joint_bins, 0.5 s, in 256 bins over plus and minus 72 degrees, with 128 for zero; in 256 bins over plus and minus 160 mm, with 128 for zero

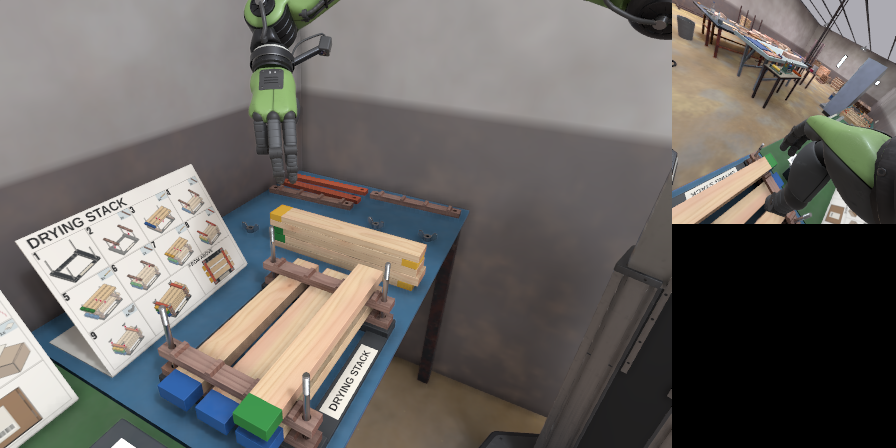R joints -45 115 69 58 79, 464 -489 384, 0 10 -99, 64 76 8, 66, tips 15 7 125, 24 87 126, 7 87 125, -10 40 66. Torso joints 889. Base. Camera 794 -21 609, -59 -64 -50, -75 67 3

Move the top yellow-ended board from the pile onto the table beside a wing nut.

128 128 128 128 128 174 128 128 128 128 128 128 128 128 128 128 128 128 128 131 128 99
